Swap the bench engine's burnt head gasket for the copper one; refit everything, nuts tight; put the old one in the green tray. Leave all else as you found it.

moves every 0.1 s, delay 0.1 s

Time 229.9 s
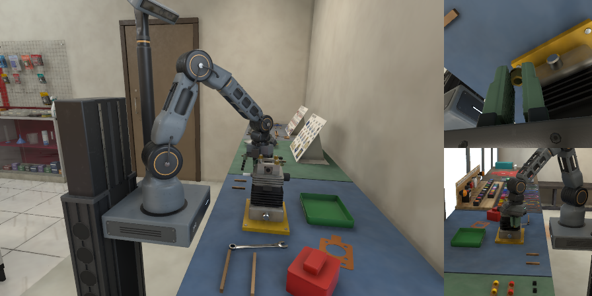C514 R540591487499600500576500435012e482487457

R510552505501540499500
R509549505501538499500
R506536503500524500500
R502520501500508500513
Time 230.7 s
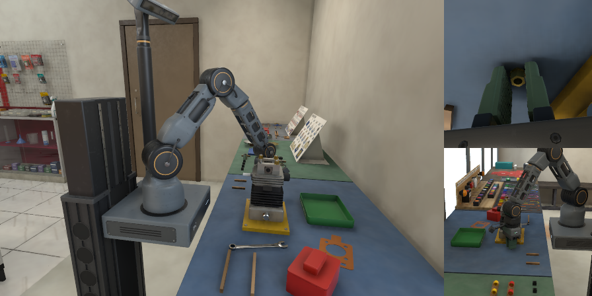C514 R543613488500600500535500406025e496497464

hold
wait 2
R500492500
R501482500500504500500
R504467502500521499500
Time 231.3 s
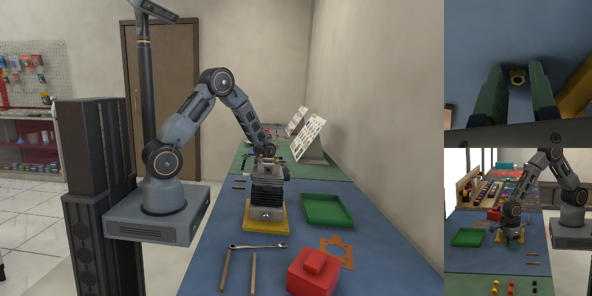C514 R543609488500600500533500406025e494495463

R508456503500538500500
R510451502500547500500
R509451498500549500503
R508453493500550500500
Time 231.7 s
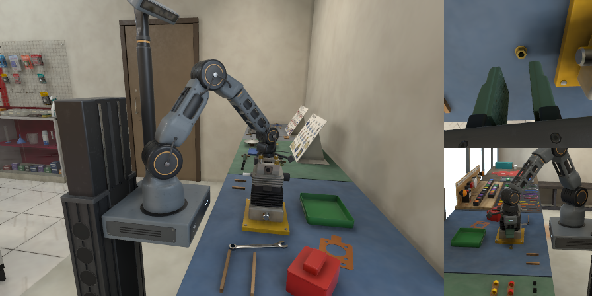C514 R547590489500600500471500404025e486489458

R506455488500550499500
R504458483500549499500
R503459478500549500500
R501462472500549500500
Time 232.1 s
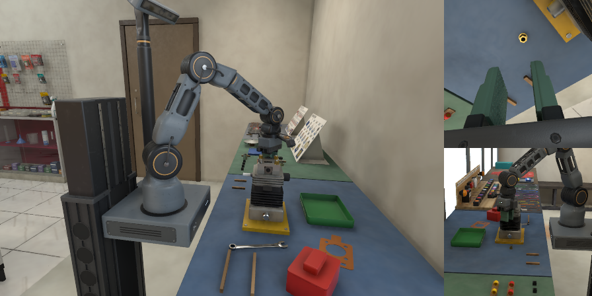C514 R549573484501600500420501440028e478485452

R500464467500549500500
R498466464500549500500
R498468463500549500500
R498473465500549500500
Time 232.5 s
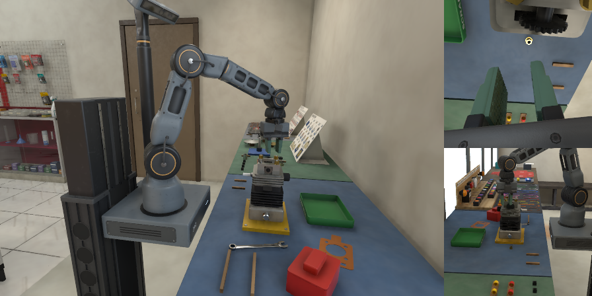C514 R549558469500600500400500508028e470482446

R498480467500549500500
R499493473499549500500
R499505480499546500500
R500507490500529500500
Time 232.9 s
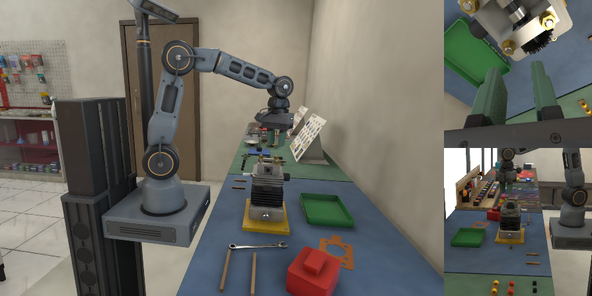C514 R548552456500600500437500577028e467481443

R500503497500511500500
hold
hold
R500510500500500499496
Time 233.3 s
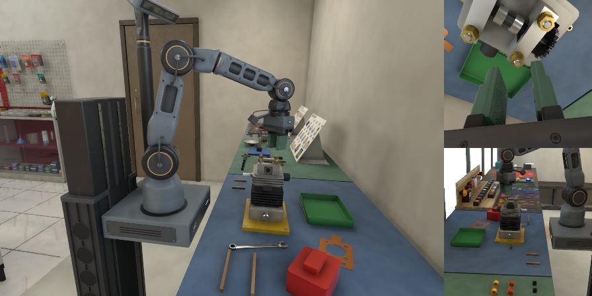C514 R548553455500600500445500583028e467481443

R500520499
R500520499
R501513500
R500507500
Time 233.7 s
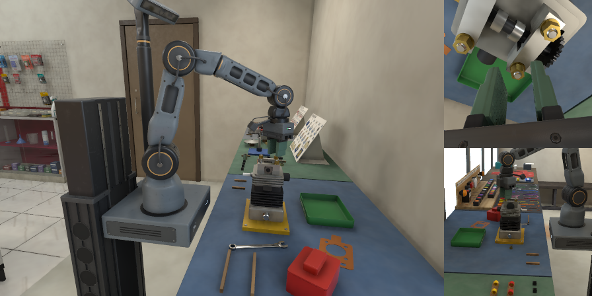C514 R548560455501600500445500584024e469481443

hold
hold
R500500500500500500476
hold
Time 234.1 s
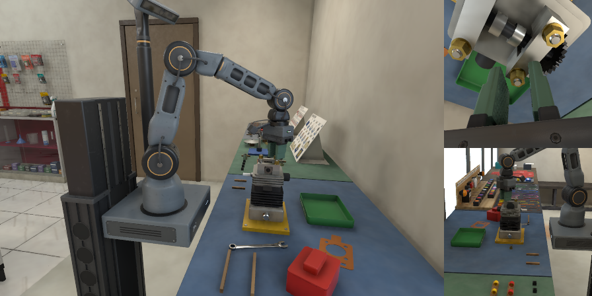C514 R548561455501600500445500584015e469481443

hold
hold
hold
hold
R500500500500476501500
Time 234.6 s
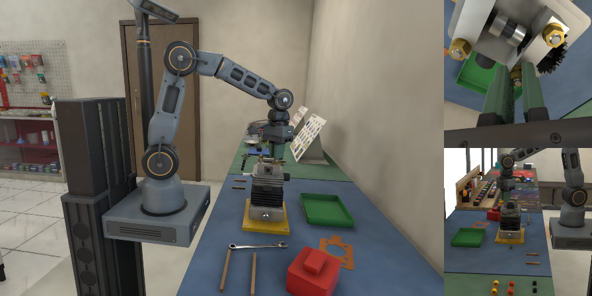C514 R548561455501600500445500584012e469481443

R500499500499452501500
R500499500499442501500
R500499500500442500500
R501499500500442500500
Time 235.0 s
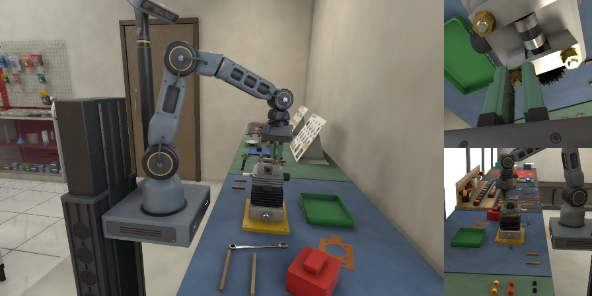C514 R548561455500600500402500522012e469481443

R501499500500442501500
R501499500500441501500
R501499500500441501500
R502499500500441500500
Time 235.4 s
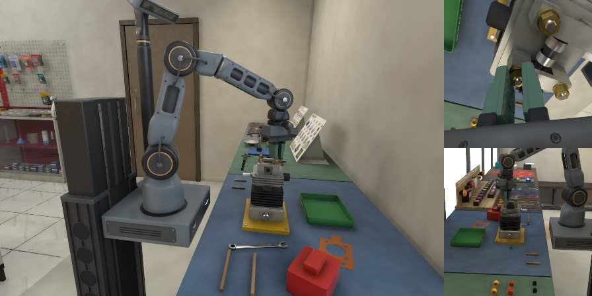C514 R548561455500600500420500440012e469481443

R502499500500442500500
R502499500500442500500
R502499500500441500500
R502499501500441500500
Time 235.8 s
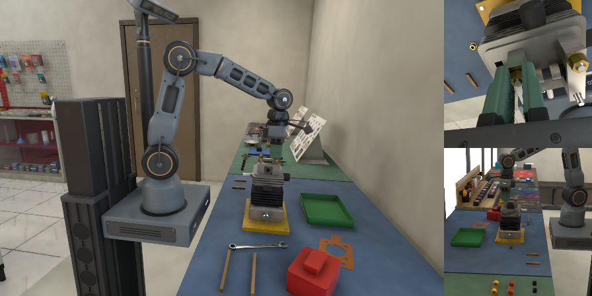C514 R548561455500600500493500400012e469481443

R502499501500441501500
R502499501500441501500
R502499501500442500500
R502499501500442500500
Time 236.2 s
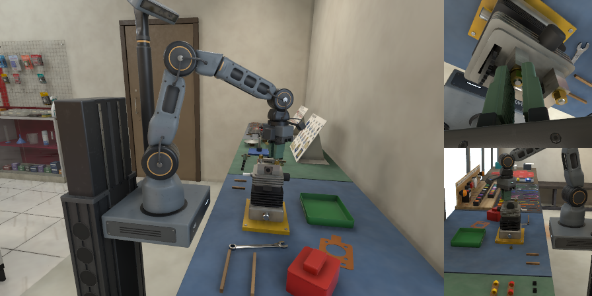C514 R548561454500600500571500430012e469481443

R502499502500441500500
R502499502500441500500
R502499502500441500500
R501499502500442500500
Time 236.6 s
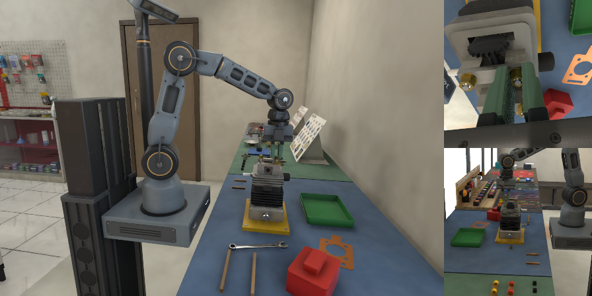C514 R548561454500600499600500509012e469481443

R501499502500442501500
R501499502500441501500
R501499502500441501500
R500499502501441501500
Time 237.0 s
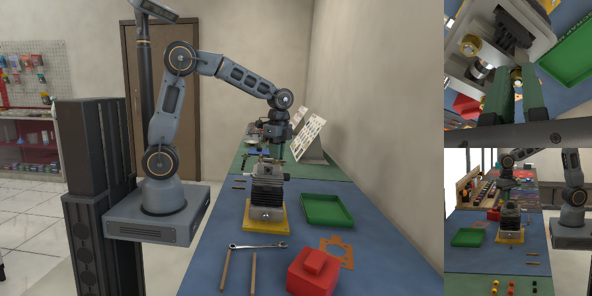C514 R548561454500600499549500587012e469481443

R500499502500445501500
R500499501500466500500
R500499501500487500500
hold
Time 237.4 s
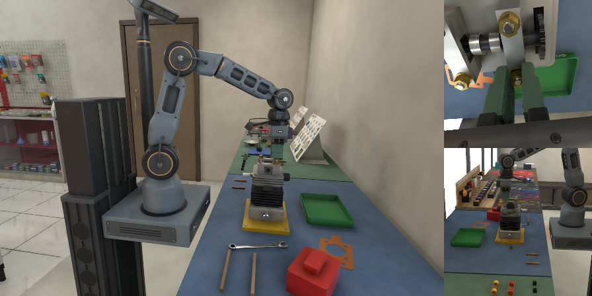C514 R548561455500600499509500600012e469481443

hold
R500500501500501500510
R500500501500501500508
hold
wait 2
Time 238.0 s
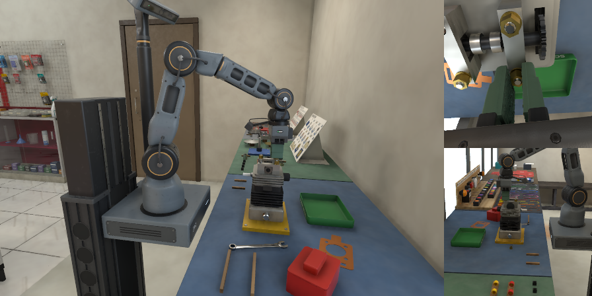C514 R548561455500600500509500600016e469481443

hold
R500500500501504500500
R500500500501524500500
R500499500500546500500
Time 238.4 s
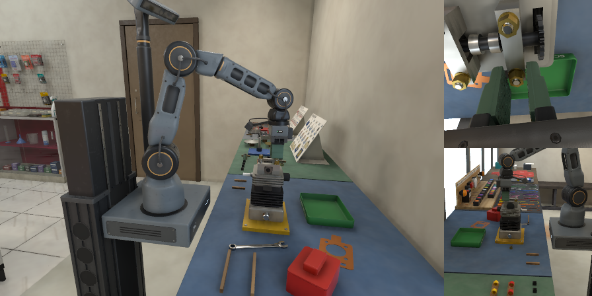C514 R548561455500600500523500597020e469481443

R500499500500557500500
R500500500500559499500
R500500500500560499500
R500500500500559499500
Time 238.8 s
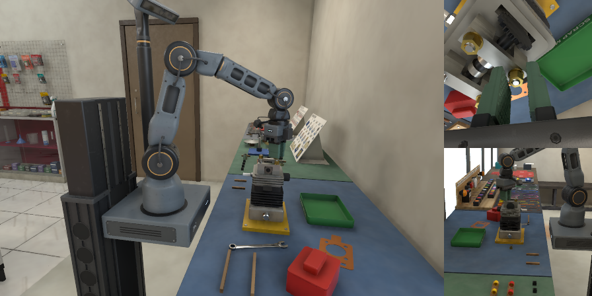C514 R548560455500600500583500556020e469481443

R500500500500559500500
R500500500500559500500
R500500500500559499500
R500500500500559499500
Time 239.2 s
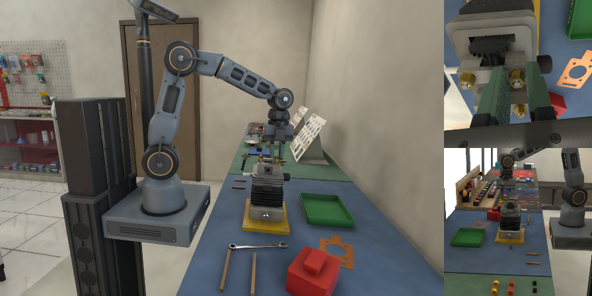C514 R548560455500600500593499462020e469481443

R500500499501560499500
R500500499501560500500
R500500500500559500500
R500500501500559500500
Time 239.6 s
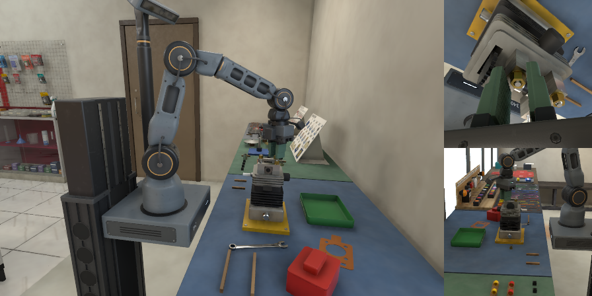C514 R548560455500600500540500408020e469481443

R500500500500559499500
R500500499500559499500
R500500500500559499500
R500500500500560499500
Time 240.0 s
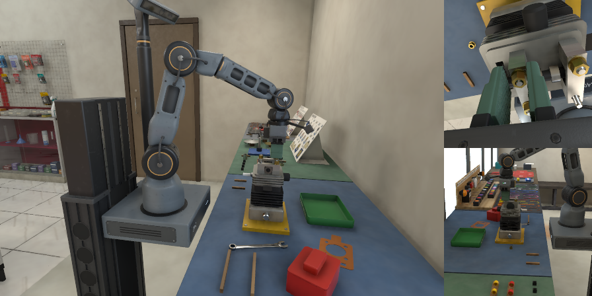C514 R548561455500600500456500410020e469481443

R500500500501560499500
R500500500501559499500
R500500500500559500500
R500500500500559500500
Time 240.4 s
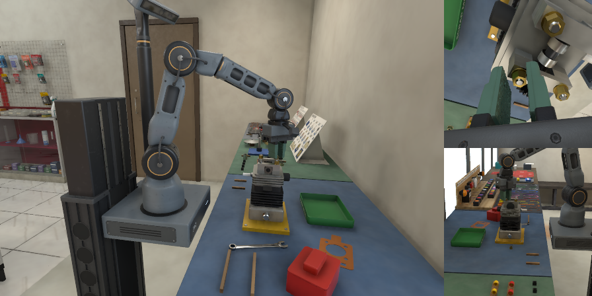C514 R548561455500600500401500487020e469481443

R500500500500559499500
R500499500500555499480
R500499500500535500500
R500500500500513500500
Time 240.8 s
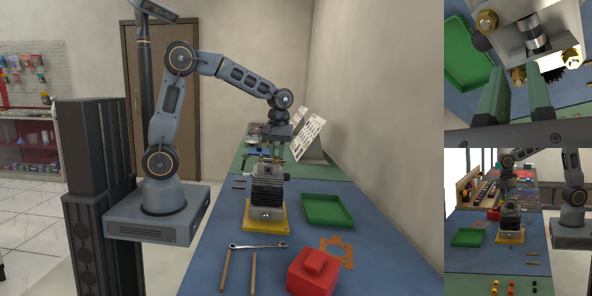C514 R548560455500600500417500556020e469481443

hold
hold
R500500500500500500500
R500500500500496500500
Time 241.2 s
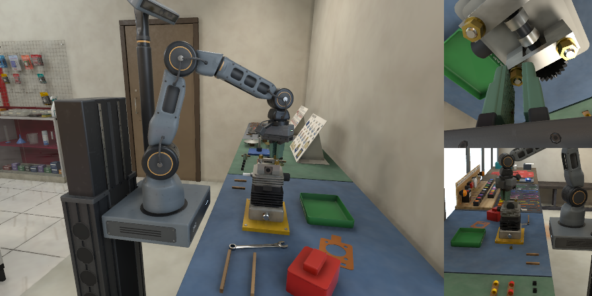C514 R548561455500600500418500558012e469481443

R500500500500476500500
R500500500500454500500
R500500499500443501500
R501500499500441501500
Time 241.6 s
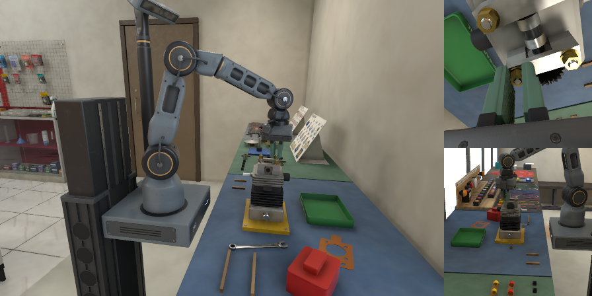C514 R548561455501600500401501516012e469481443

R501500499500441501500
R501500499500441501500
R502500499500441501500
R502500500500441500500
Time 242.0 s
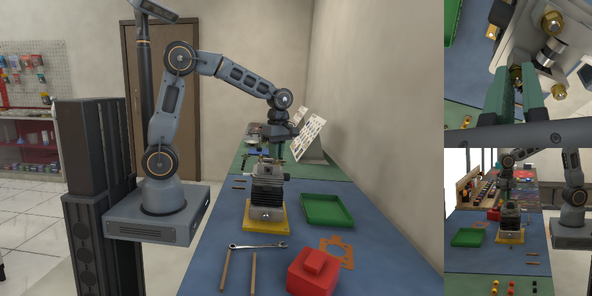C514 R548560455500600500424500435012e469481443

R502500500500440500500
R503500500500440500500
R503500500500441500500
R503500501500441500500
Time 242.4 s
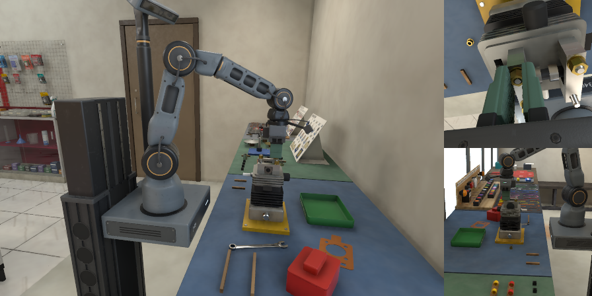C514 R547560455500600500501500400012e469481443

R503500501500441500500
R503500501500441500500
R503500502500441500500
R502500502500440500500
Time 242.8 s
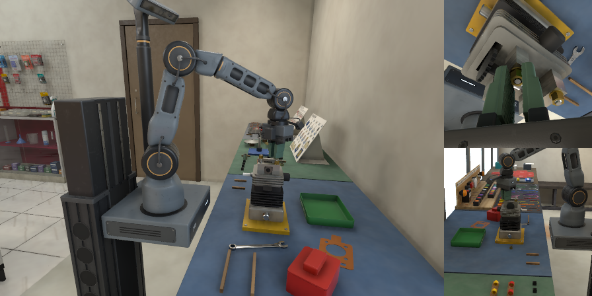C514 R548560454500600500583500445012e469481443

R502500502500440500500
R502500502500441500500
R502500502500441501500
R501500502500441501500
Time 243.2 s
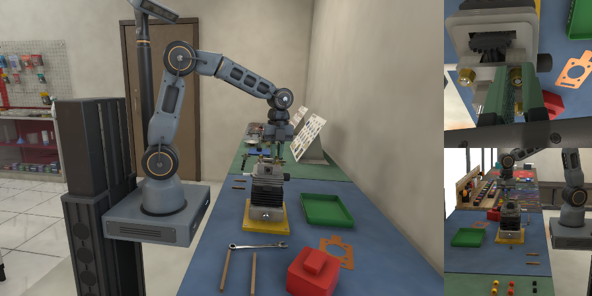C514 R548560454500600499596500528012e469481443

R501500502500440501500
R500500502500440501500
R500500502500441501500
R500500502500445501500
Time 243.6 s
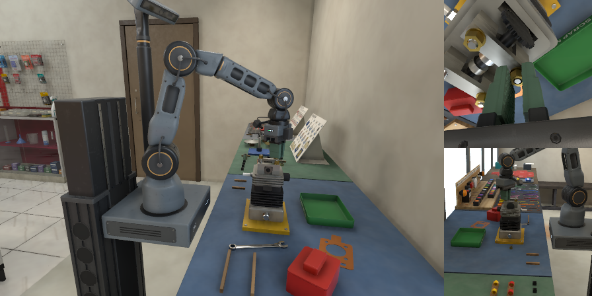C514 R548560454500600499549500587012e469481443

R500500502500465501500
R500500501500487501500
R500500501501498500500
hold
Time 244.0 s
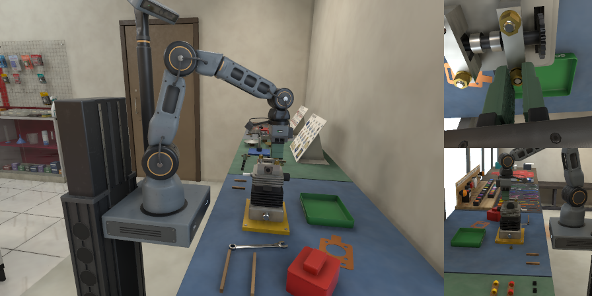C514 R548560455500600499509501600012e469481443

hold
R499500501500500500510
R499500501500500500508
hold
hold
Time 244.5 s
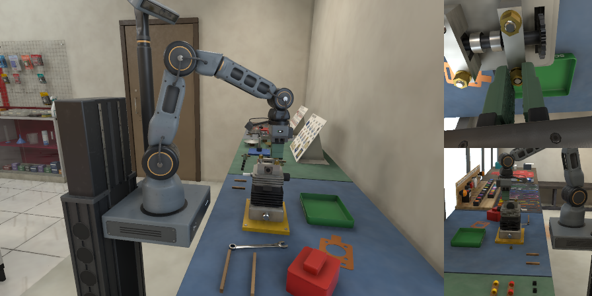C514 R548560455501600500509500600021e469481443

R500500500500505500500
R501500500500525500500
R500500500500546500500
R500500500500557500500
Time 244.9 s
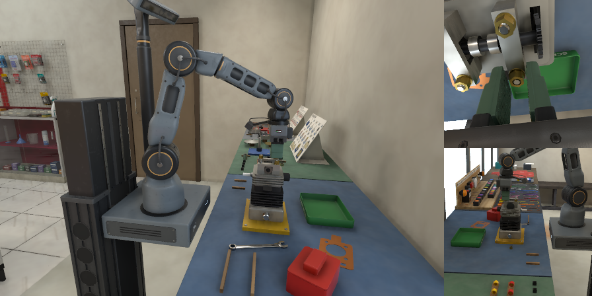C514 R548560455500600500542500591020e469481443

R500500500500559499500
R500499500500559499500
R500499500500559499500
R500500500500559499500
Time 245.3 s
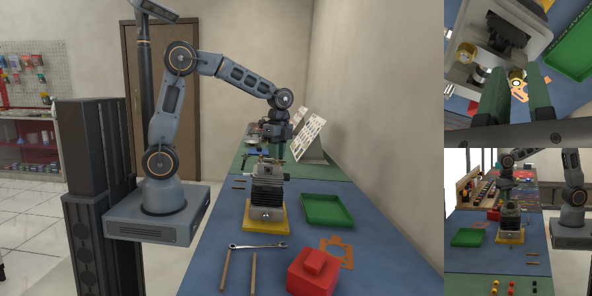C514 R548560455500600500597500526020e469481443

R500500500501559499500
R500500500501559499500
R500500499500560500500
R500500500500560500500
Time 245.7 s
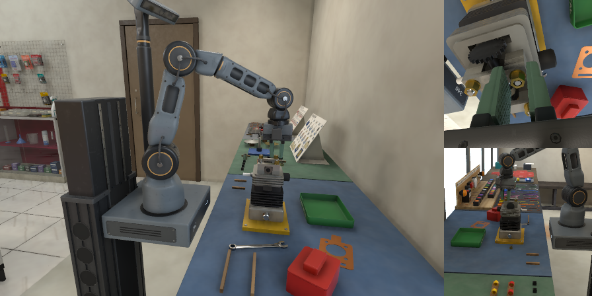C514 R548560455501600500588499452020e469481443

R500500500500559500500
R500500500500559499500
R500500500500559499500
R500500500501559499500
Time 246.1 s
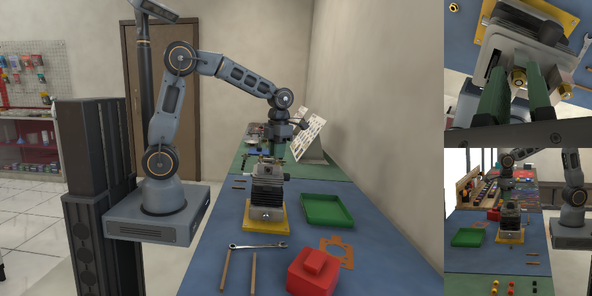C514 R548560455500600500509499400020e469481443

R500500500501559499500
R500500500500560500500
R500500500500560500500
R500500500500559499500
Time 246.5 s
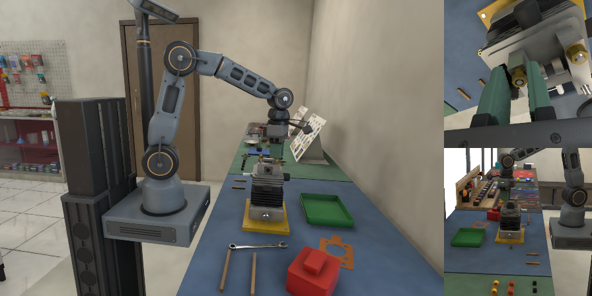C514 R548560455500600500429500429020e469481443

R500500500500559499500
R500500500500559499500
R500500500500559499500
R500500500501559499500
